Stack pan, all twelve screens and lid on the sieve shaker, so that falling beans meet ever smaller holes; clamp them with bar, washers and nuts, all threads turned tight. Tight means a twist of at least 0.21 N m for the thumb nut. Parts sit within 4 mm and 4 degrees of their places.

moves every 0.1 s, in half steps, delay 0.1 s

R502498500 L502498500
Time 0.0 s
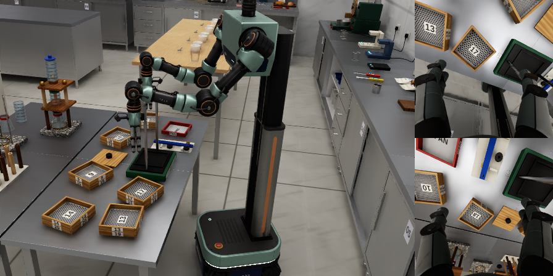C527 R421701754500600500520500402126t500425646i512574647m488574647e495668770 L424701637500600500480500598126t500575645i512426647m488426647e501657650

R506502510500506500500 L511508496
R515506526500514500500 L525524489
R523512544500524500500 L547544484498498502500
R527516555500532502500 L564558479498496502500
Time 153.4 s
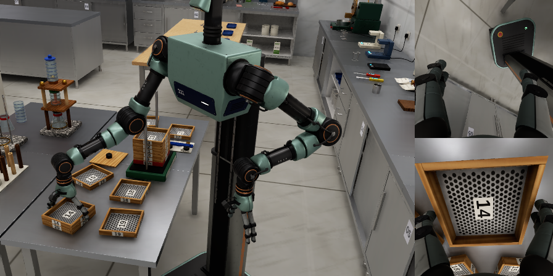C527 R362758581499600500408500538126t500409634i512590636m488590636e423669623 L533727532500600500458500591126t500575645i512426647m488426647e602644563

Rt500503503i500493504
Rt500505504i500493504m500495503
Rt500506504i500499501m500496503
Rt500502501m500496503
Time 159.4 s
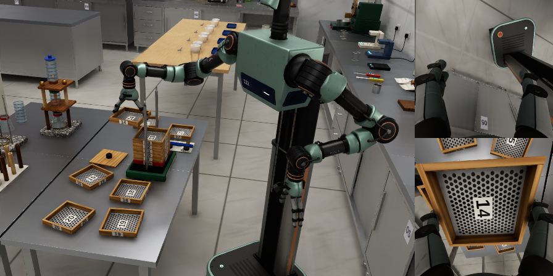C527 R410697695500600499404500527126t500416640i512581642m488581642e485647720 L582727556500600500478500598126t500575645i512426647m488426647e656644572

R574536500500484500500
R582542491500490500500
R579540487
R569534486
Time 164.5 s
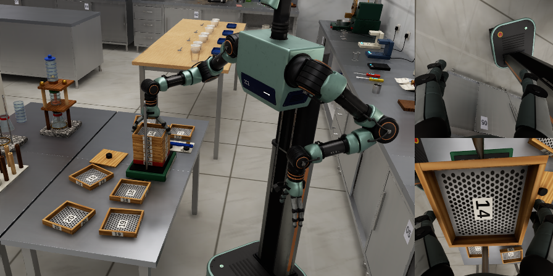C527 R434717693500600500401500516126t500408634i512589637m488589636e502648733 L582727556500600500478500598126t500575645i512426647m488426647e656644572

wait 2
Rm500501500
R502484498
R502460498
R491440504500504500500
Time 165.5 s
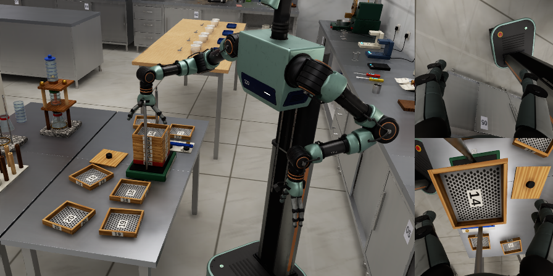C527 R427701696500600500403500526126t500408634i512591636m488591636e496638737 L582727557500600500478500598126t500575645i512426647m488426647e656644572

R436436519500528500500
R443442516500526500500
R456456513500520500500
R474470507500512500500
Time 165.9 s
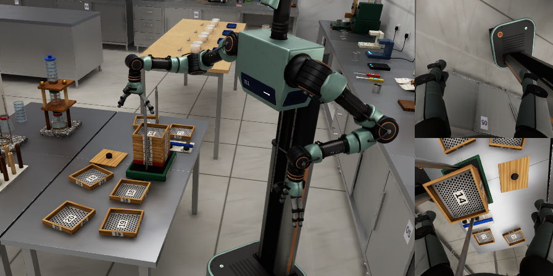C527 R414688699501600500410501544126t500408634i512591636m488591636e488639731 L582727556500600500478500598126t500575645i512426647m488426647e656644572

R489486502
R500496500
hold
hold
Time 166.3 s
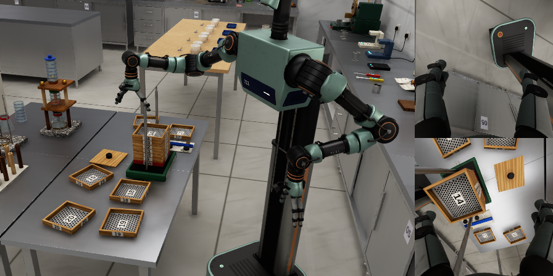C527 R411686700501600500412501547126t500408634i512591636m488591636e485639727 L582727556500600500478500598126t500575645i512426647m488426647e656644572

hold
B502498503
B508491512
B517481525
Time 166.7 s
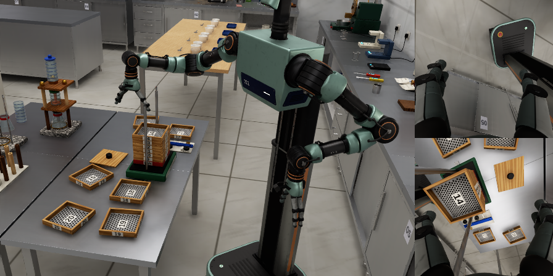C527 R411686699500600500411500547126t500408634i512591636m488591636e484639728 L582727557500600500477500597126t500575645i512426647m488426647e656644573

B526471539
B534463550
B539458557
B544454564
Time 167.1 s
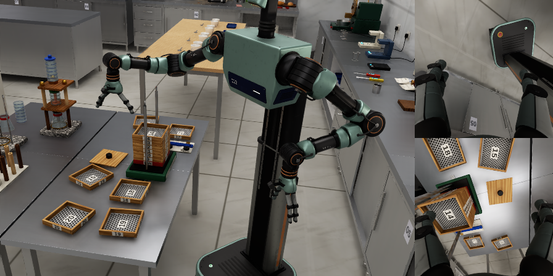C527 R388686684500600500407500536126t500408634i512591636m488591636e461639722 L575727563500600500466500594126t500575645i512426647m488426647e648644586

B544453565
B543455563
B539459558
B534464551
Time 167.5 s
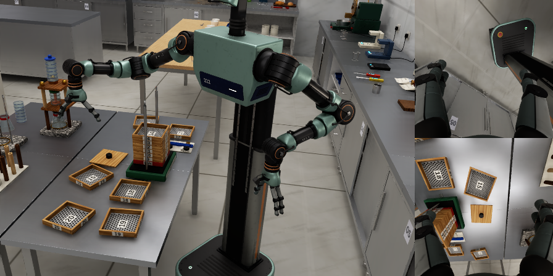C527 R354686655501600500402501517126t500408634i512591636m488591636e420639707 L561727572500600500449500586126t500575645i512426647m488426647e629644608

B527471541
B518480528
B510489515
hold
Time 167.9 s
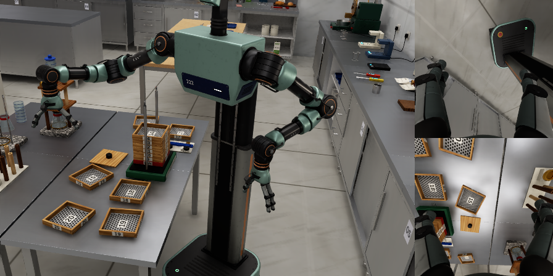C527 R338687635501600500400501506126t500408634i512591636m488591636e396639692 L553727575501600500440500580126t500575645i512426647m488426647e616643619

hold
hold
hold
hold
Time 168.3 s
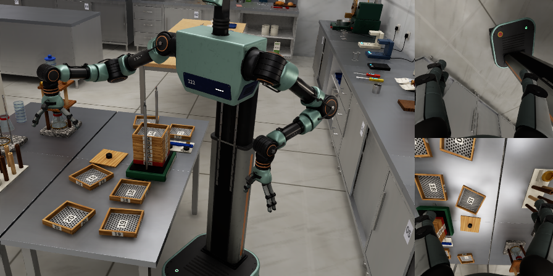C527 R340685636500600500400500506126t500408634i512591636m488591636e394639691 L555727576500600500440500580126t500575645i512426647m488426647e615643620

hold
hold
hold
hold
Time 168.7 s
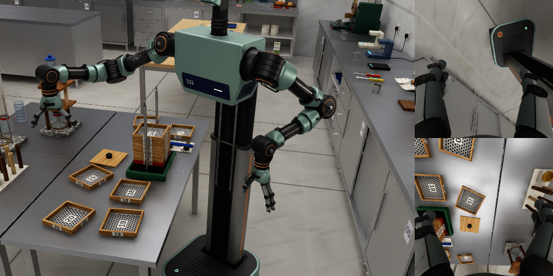C527 R339686635501600500400501506126t500408634i512591636m488591636e394639691 L554727575500600500440500580126t500575645i512426647m488426647e615644620

R511516506500504502500
R517538514500510502500
R525562524500514500500
R532578532500518500500
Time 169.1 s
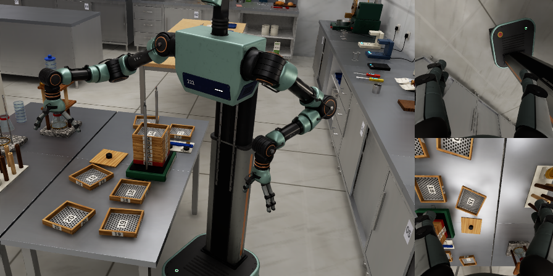C527 R341691637500600500401500511126t500408634i512591636m488591636e396639694 L554727575500600500440500580126t500575645i512426647m488426647e615644620

R537588535500520500500
R540588533500520500500
R540592533500522500500
R538592533500522500500
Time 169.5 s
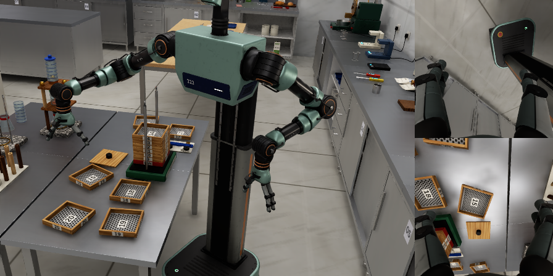C527 R349710644500600500403500525126t500408634i512591636m488591636e401640701 L554727575500600500440500580126t500575645i512426647m488426647e615644620

R537592535500520500500
R538594533500520500500
R538592533500522502500
R538590533500522502500
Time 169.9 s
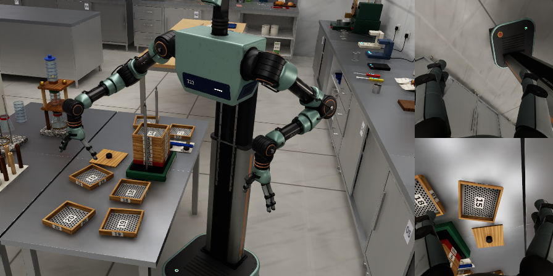C527 R356730651500600500408500540126t500408634i512591636m488591636e408647705 L554727575500600500440500580126t500575645i512426647m488426647e615644620

R537588535500520500500
R530576529500518500500
R526562522500514500500
R519544514500510500500
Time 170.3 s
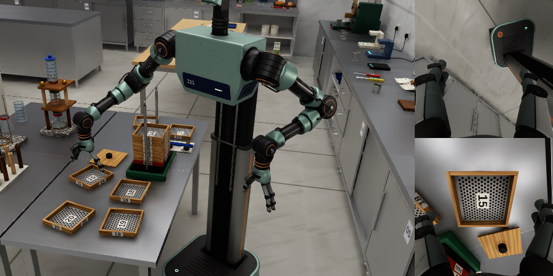C527 R363748658500600500415500553126t500408634i512591636m488591636e417654705 L554727575500600500440500580126t500575645i512426647m488426647e615644620

R510522508
R503506503500502502500
hold
hold
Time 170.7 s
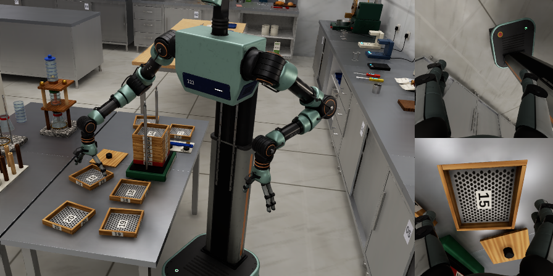C527 R365753660500600500417500556126t500408634i512591636m488591636e420657704 L554727575500600500440500580126t500575645i512426647m488426647e615644620

hold
R500512498
R501526496
R501534496
R498534498
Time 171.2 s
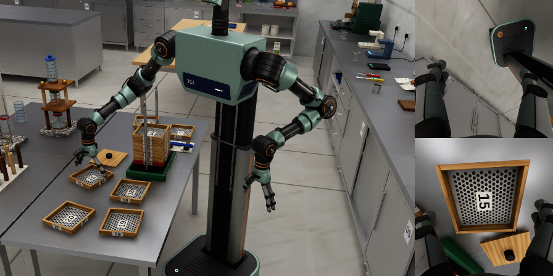C527 R365756659500600500417500556126t500408634i512591636m488591636e420659702 L554727575500600500440500580126t500575645i512426647m488426647e615644620

R498532500
R500526500
R502516500
hold
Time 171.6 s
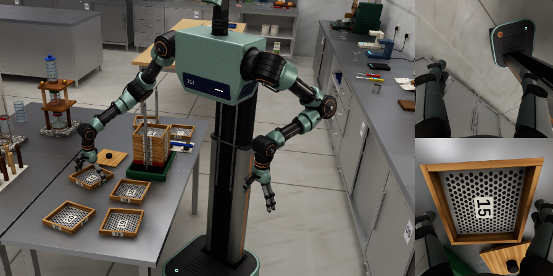C527 R365763659500600500417500555126t500408634i512591636m488591636e422663696 L554727575500600500440500580126t500575645i512426647m488426647e615644620

hold
hold
Rt500504504i500493505m500493505
hold
Rt500506504i500493504m500493504
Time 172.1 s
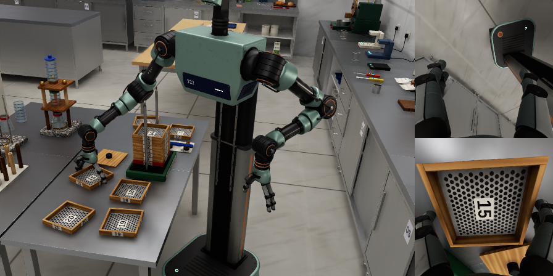C527 R365763659500600500417500556126t500409635i512590637m488590637e422663696 L554727575500600500440500580126t500575645i512426647m488426647e615644620

Rt500509505i500493504m500493504
Rt500508505i500499500m500494504
Rt500506503i500496502m500496502
Rt500516507i500487505m500487505
Rt500528510i500477509m500477508
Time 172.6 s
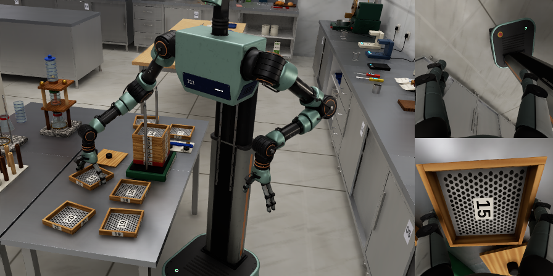C527 R365763659500600500417500555126t500415640i512584641m488584641e422663696 L554727575500600500440500580126t500575645i512426647m488426647e615644620

R500488500t500531510i500474509m500475509
R498466498m500476508
R496436491500496498500m500476508
R490410479500492498500
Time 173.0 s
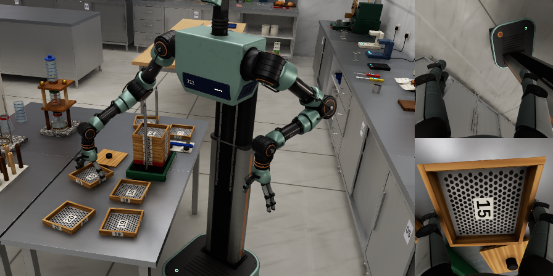C527 R364759659500600500417500555126t500417641i512582641m488582642e421662698 L554727575500600500440500580126t500575645i512426647m488426647e615644620

R485398468500486500500
R482398461500484500500
R481400457500482500500
R477398454500480500500
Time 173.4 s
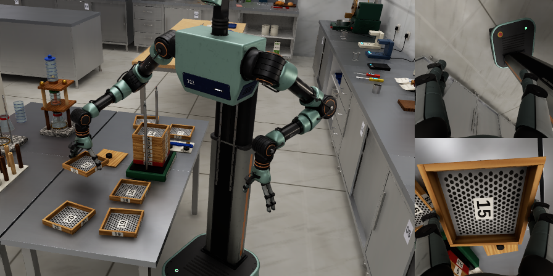C527 R361738652500600500412500547126t500417640i512582641m488582642e415653704 L554727575500600500440500580126t500575645i512426647m488426647e615644620

R477398454500480500500
R479398455500480498500
R479398455500480498500
R479398456500482500500
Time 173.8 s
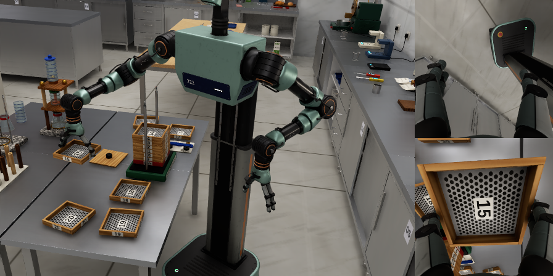C527 R356717642501600500406500533126t500417640i512582641m488582642e407646703 L554727575500600500440500580126t500575645i512426647m488426647e615644620

R479402456500482500500
R480404459500482500500
R483420466500484500500
R488438473500488500500
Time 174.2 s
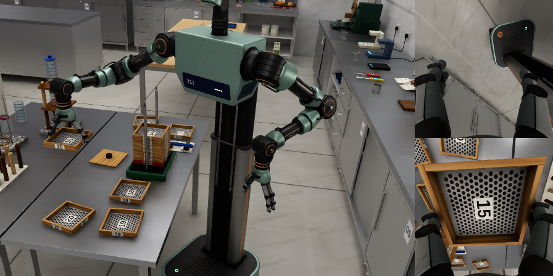C527 R351697634500600500402500520126t500417640i512582641m488582642e400643697 L554727575500600500440500580126t500575645i512426647m488426647e615644620

R494460482500492500500
R499480494
hold
hold
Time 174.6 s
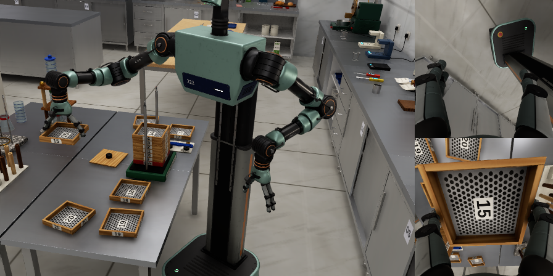C527 R350690630500600500401500515126t500417640i512582641m488582642e398643693 L554727575500600500440500580126t500575645i512426647m488426647e615644620

hold
Rt500528509i500474508m500475508
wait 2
B497501499
B489504494
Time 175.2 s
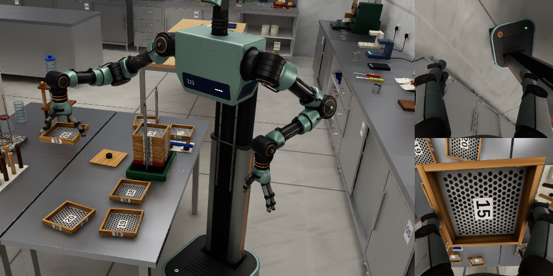C527 R350690631500600500401500515126t500416640i512580642m488581642e398643693 L554727575500600500440500580126t500575645i512426647m488426647e615644620

R504496501 B477509488
B464514481
B453517477
B446520473
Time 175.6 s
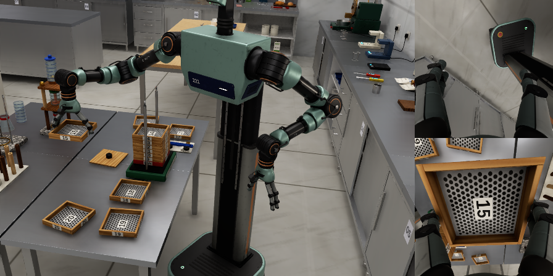C527 R359691643501600501402501519126t500416640i512580642m488581642e407642702 L560727580501600500443500582126t500575645i512426647m488426647e622643622

B442522470
B440524468
B441523469
B445521472
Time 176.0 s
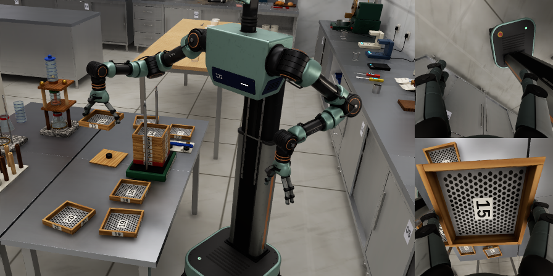C527 R383690672500600500404500528126t500416640i512580642m488581642e435643724 L579727590500600500451500587126t500575645i512426647m488426647e642643626

B452519475
B460516479
B471511485
B482506490
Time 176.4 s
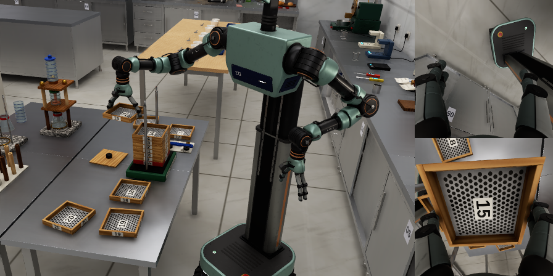C527 R404689692500600500406500534126t500416640i512580642m488581642e460643741 L593727597500600500457500590126t500575645i512426647m488426647e659644629

hold
hold
hold
hold
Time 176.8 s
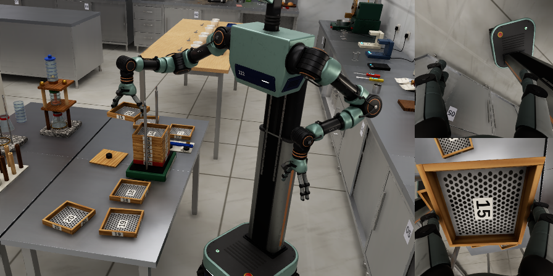C527 R406690694500600500407500536126t500416640i512580642m488581642e466643745 L594727597500600500458500591126t500575645i512426647m488426647e663644629

hold
hold
R519502508500490502500
R528512512500480502500
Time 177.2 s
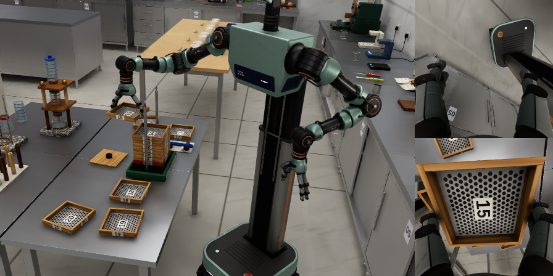C527 R407690694500600500406500535126t500416640i512580642m488581642e466643745 L594727598500600500458500591126t500575645i512426647m488426647e663643629

R543520509500474500500
R554524504500474500500
R568528499500482500500
R573530494498492500500
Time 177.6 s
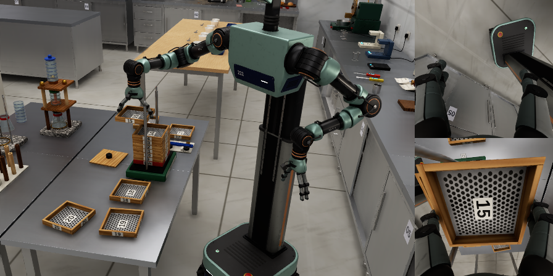C527 R416696696499600500402499518126t500416640i512580642m488581642e469637754 L594727598500600500458500591126t500575645i512426647m488426647e663644629

R576532490
R574532490
R559526491500500500500
R542518493
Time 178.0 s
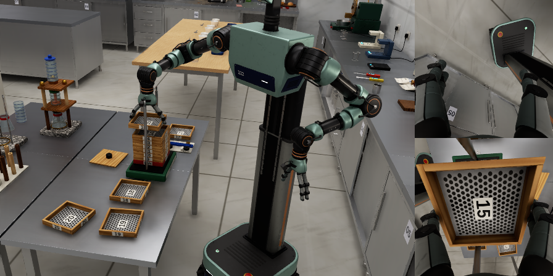C527 R431703694499600500401499516126t500416640i512580642m488581642e473633760 L594727598500600500458500591126t500575645i512426647m488426647e663644629

R523508497
hold
hold
hold
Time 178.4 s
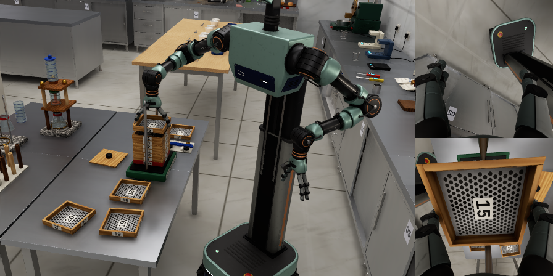C527 R435705694499600500401499516126t500416640i512580642m488581642e475634762 L594727598500600500458500591126t500575645i512426647m488426647e663644629

hold
R502498498
hold
hold
R498504500
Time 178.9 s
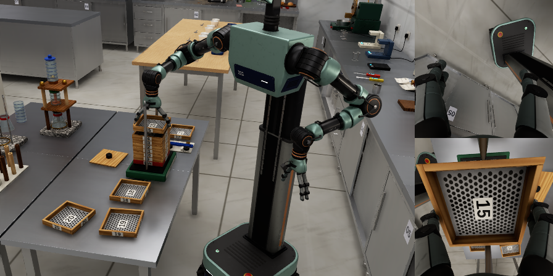C527 R435705694500600500401500516126t500416640i512580642m488581642e475634761 L594727598500600500458500591126t500575645i512426647m488426647e663644629

R494512499
R496514499502500498500
R498512498
R500510498
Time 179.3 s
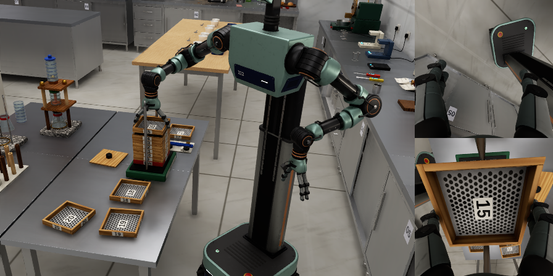C527 R435707694500600500401500516126t500416640i512580642m488581642e477639760 L594727598500600500458500591126t500575645i512426647m488426647e663644629

R502510498
R500510500
R500508500
R502504500
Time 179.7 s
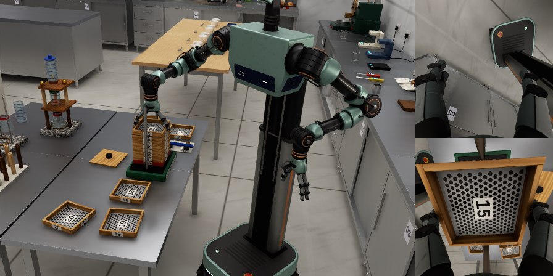C527 R434710693500600501401500516126t500416640i512580642m488581642e479644758 L594727598500600500458500591126t500575645i512426647m488426647e663644629

hold
hold
hold
R502500500500500500500
hold
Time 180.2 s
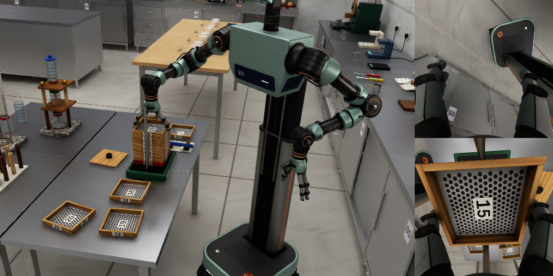C527 R434710693500600500401500516126t500416640i512580642m488581642e480644758 L594727598500600500458500591126t500575645i512426647m488426647e663644629

hold
R502502500t500521508i500481507m500483506
Rt500507504i500494503m500494503
Rt500499500i500501500m500501500
Rt500498499i500502499m500502499
Rt500498498i500503498m500503498
Rt500497497i500503497m500503497
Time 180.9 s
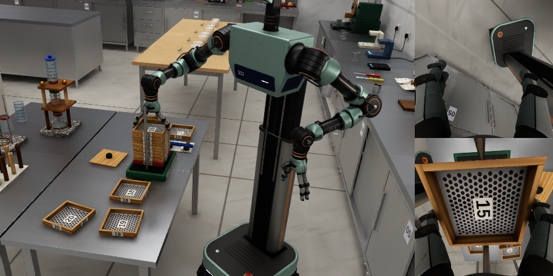C527 R434710693500600500401500516126t500413638i512583641m488583641e480644758 L594727598500600500458500591126t500575645i512426647m488426647e663644629

Rt500494495i500507495m500506495
Rt500496497m500506496
Ri500504498m500504498
hold
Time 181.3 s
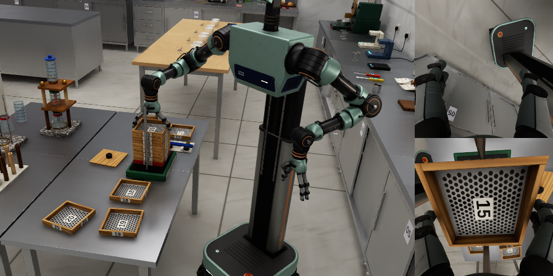C527 R434711694500600500401500516126t500409634i512589637m488588637e480644758 L594727598500600500458500591126t500575645i512426647m488426647e663644629

R500496498
hold
R500494500
R502480500
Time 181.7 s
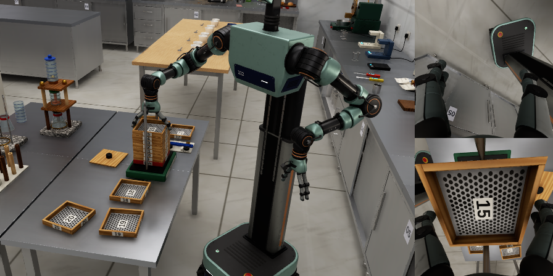C527 R434710693500600500401500516126t500408634i512590636m488590636e480644758 L594727598500600500458500591126t500575645i512426647m488426647e663644629

R500462500
R492454500
R479454504
R456466507
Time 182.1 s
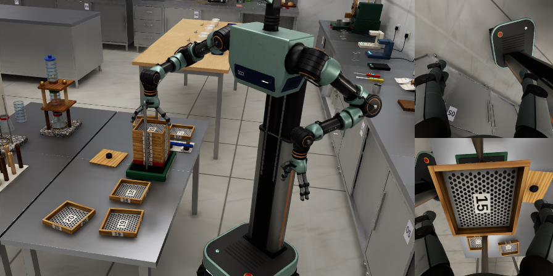C527 R433703694500600501401500516126t500408634i512590636m488590636e476637760 L594727598500600500458500591126t500575645i512426647m488426647e663644629

R436478511
R426482512
R423482514
R424484518500496500500
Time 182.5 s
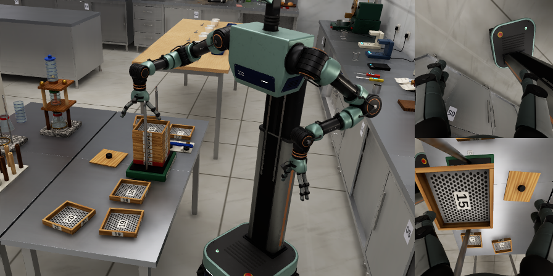C527 R419698696500600500401500516126t500408634i512590636m488590636e471636757 L594727598500600500458500591126t500575645i512426647m488426647e663644629

R430484521500492500500
R446486523500492502500
R463488520502494502500
R481492514502496502500
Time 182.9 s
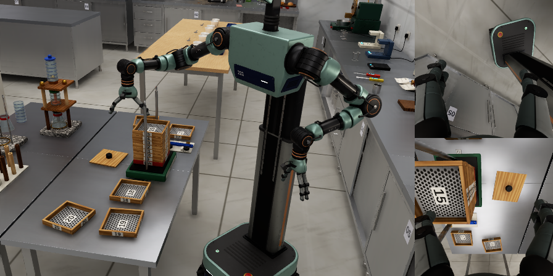C527 R405695700501600500401501511126t500408634i512590636m488590636e468639750 L594727597500600500458500591126t500575645i512426647m488426647e663644629

hold
hold
R504498499500500500500
hold
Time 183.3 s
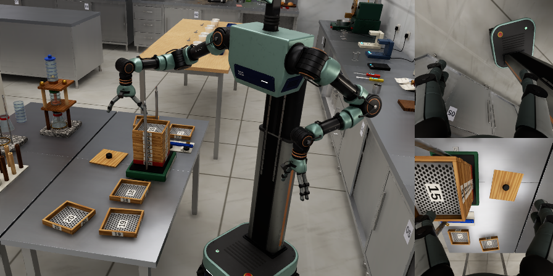C527 R404695702500600500400500510126t500408634i512590636m488590636e467639750 L594727598500600500458500591126t500575645i512426647m488426647e663644629

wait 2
B500497500
B496490500
B490478500
B485467500
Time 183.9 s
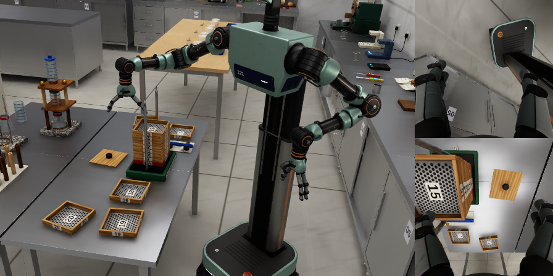C527 R403695703500600501400500510126t500408634i512590636m488590636e466639751 L594728599500600500458500591126t500575645i512426647m488426647e662644630

B481457500
B477449500
B474444500
B472441499
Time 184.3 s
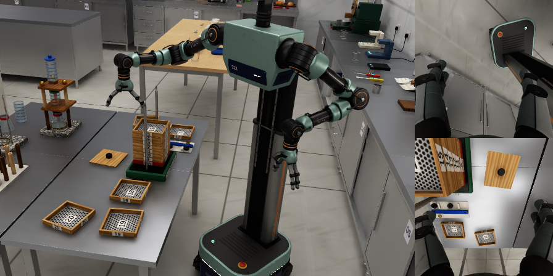C527 R397695724500600500400500510126t500408634i512590636m488590636e461639769 L588727620500600500458500591126t500575645i512426647m488426647e657643648

B472440499
B473441500
B475445500
B478452500
